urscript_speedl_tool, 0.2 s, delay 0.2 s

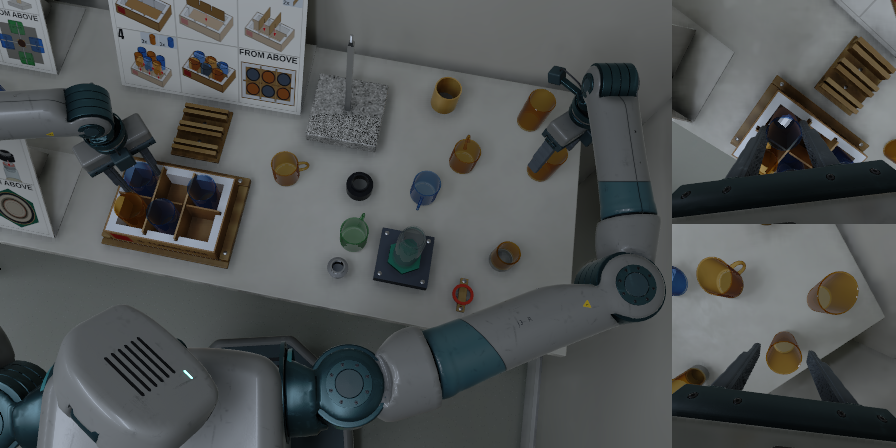R 457 1067 518, 0 100 0, 83 0 55, 82. L -388 1062 463, 0 100 0, 83 0 55, 57. Base. Camera 1150, 1 95 32, 100 -1 0

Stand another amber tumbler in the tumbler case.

speedl(in_tool([0.000, 0.000, 0.000, 0.01, 0.00, 0.00]), a=5) # right
rq_move(171) # right
speedl(in_tool([0.000, 0.000, 0.000, 0.00, 0.00, 0.00]), a=5) # left
rq_move(162) # left
set_base([0.000, 0.000, 0.00])
